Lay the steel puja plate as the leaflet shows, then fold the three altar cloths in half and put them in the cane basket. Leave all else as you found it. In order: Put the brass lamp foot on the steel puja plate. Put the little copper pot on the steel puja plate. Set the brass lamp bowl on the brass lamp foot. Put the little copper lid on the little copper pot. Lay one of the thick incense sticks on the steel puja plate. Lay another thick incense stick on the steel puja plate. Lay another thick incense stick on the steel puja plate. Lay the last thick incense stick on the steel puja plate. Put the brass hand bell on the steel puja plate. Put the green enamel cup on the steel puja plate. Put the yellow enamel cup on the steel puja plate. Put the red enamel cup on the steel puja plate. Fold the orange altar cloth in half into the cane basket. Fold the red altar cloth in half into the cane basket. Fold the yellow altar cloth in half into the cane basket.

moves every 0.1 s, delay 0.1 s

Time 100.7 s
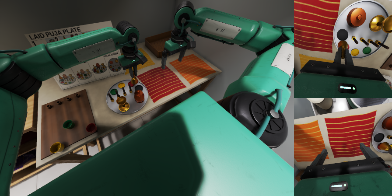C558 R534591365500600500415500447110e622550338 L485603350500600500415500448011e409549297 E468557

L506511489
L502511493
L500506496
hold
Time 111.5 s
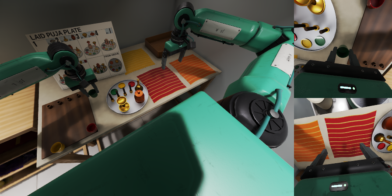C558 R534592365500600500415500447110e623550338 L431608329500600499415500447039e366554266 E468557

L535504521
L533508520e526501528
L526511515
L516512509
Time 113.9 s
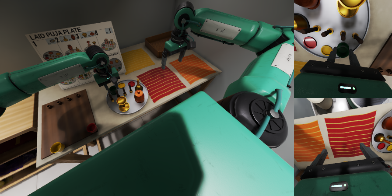C558 R534591365500600500415500447110e623550338 L449619340500600500415500447039e379559279 E468557

hold
hold
L500499499
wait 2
L500500499
L500501499
L500502499
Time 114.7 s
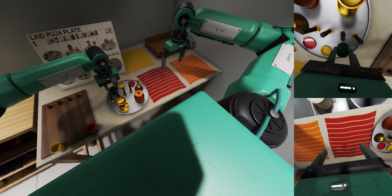C558 R534591365500600500415500447110e623550338 L449619340500600500415500447039e379559279 E468557

L500502499
hold
hold
L500499499500500500515
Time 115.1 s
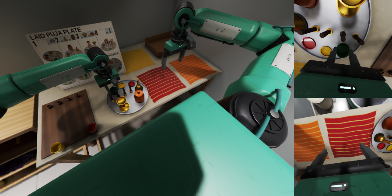C558 R534591365500600500415500447110e623550338 L449620340500600500415500447039e379560279 E468557

hold
hold
hold
L499498498
hold
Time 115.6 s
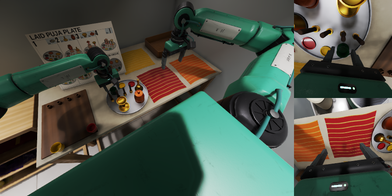C558 R534591365500600500415500447110e623550338 L449619340500600500415500447054e379560279 E468557

L500499499
hold
L500498499
L500491499
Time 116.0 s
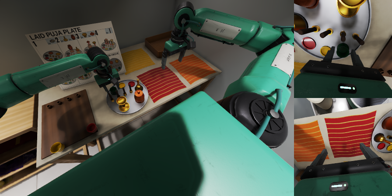C558 R534591365500600500415500447110e623550338 L449619340500600500415500447054e379560279 E468557

L499483498
L498476498
L495472496
L484473489
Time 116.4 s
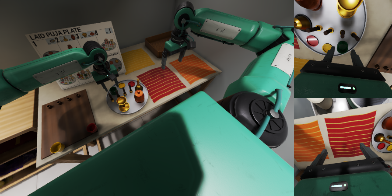C558 R534591365500600500415500447110e623550338 L447609339500600500415500447054e378555278 E468557

L471477481500500500503
L467486476
L468495474
L473499470
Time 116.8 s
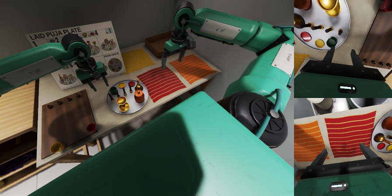C557 R534591365500600500415500447110e623550338 L435604331500600500415500447054e367552267 E468557

L476499466500500500504
L477499462
L479499459
L480500458
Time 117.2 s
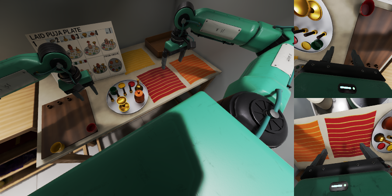C557 R534591365500600500415500447110e623550338 L424604313500600501415501447058e357553252 E468557

L481500458
L481500459
L482500459e485497459
L483500458
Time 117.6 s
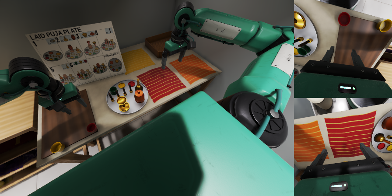C557 R535591365500600500415500447110e623550338 L416604295500600501415501447058e349552234 E468557

L484500456
L485501455
L485503456
L486503459
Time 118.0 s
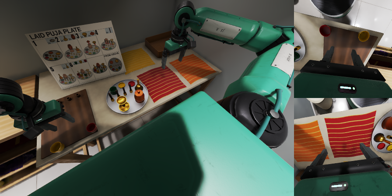C557 R534591365500600500415500447110e623550338 L410604279500600501415501447058e345553213 E468557

L486505462
L486509467
L486514473
L491521483
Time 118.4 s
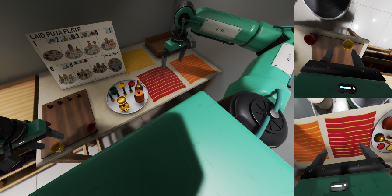C557 R534591365500600500415500447110e623550338 L404608264500600500415501447058e345555193 E468557

L496525493e501506490
L499522498
L500515499
L500507499
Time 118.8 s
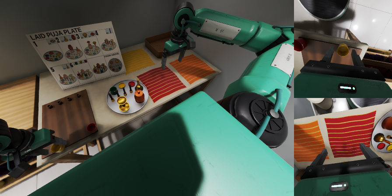C557 R534592365500600500415500447110e623550338 L403619262500600500415500447058e345559190 E468557

hold
hold
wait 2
L501499499500500500497
hold
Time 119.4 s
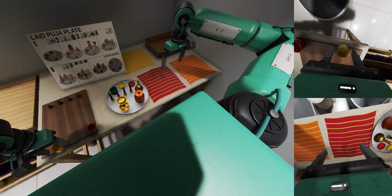C557 R534591365500600500415500447110e623550338 L403619263500600500415500447055e345559190 E468557

L501499499500500500497
hold
L500500499500500500497
hold
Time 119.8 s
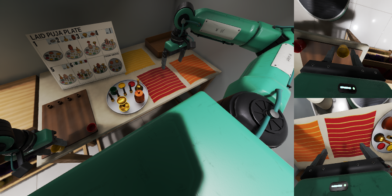C557 R534591365500600500415500447110e623550338 L403619262500600500415500447049e345559191 E468557

L500500499501500500497
L500499499
L500499499500500500497
hold
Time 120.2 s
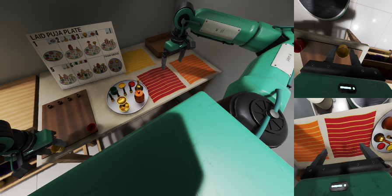C557 R534591365500600500415500447110e623550338 L403619262500600500415500447043e345559190 E468557

L500499499500500500497
hold
L501498499500500500497
L501492499
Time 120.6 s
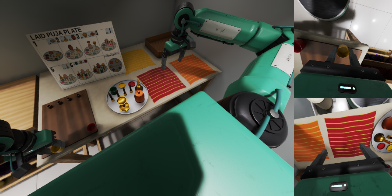C557 R534591365500600500415500447110e623550338 L403619262500600500415500447040e345559190 E468557

L500485501500500500497
L502481506
L505481514500500501497
L509483529
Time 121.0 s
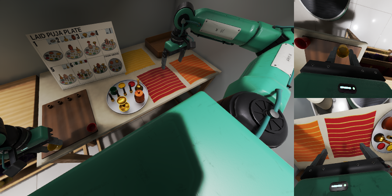C557 R534591365500600500415500447110e623550339 L404612266500600500415500447039e345557195 E468557

L512487540500500500500
L513491543e501495554
L513494541e504495550
L512495541e507497547
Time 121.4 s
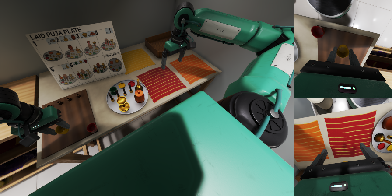C557 R534591365500600500415500447110e623550338 L410607284500600500415500447039e345555217 E468557

L512495542e509499546
L512496542e512498545
L512496542
L513496542
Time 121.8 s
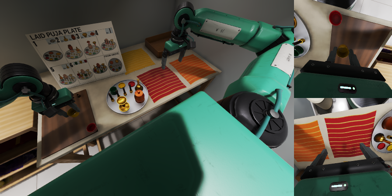C557 R534591365500600500415500447110e623550338 L415606305500600500415500447039e350553237 E468557

L514497541
L516497540
L517498538
L520498535
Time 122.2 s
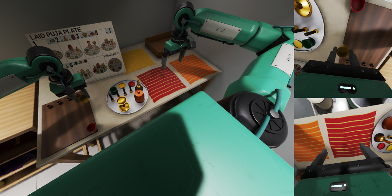C558 R534591365500600500415500447110e623550338 L422605322500600500415500447039e358553254 E468557

L522498532
L526498529
L528499527
L531500526
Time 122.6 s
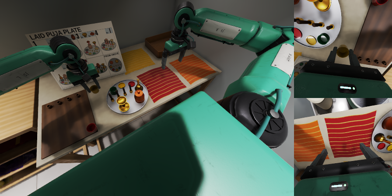C558 R534591365500600500415500447110e623550338 L434605335500600500415500447039e368553268 E468557

L533500526
L534500526
L535500524
L535504522
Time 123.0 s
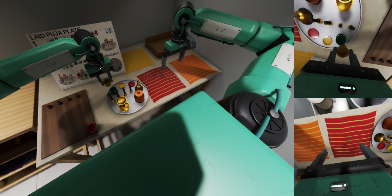C558 R534591365500600500415500447110e623550338 L449605347500600500415500447039e381553281 E468557

L534509520
L524516514
L513520507
L504519502
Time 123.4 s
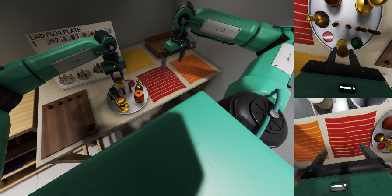C558 R534591365500600500415500447110e623550338 L458613353500600500415500447039e391557288 E468557

L501514500
L500507499
hold
hold
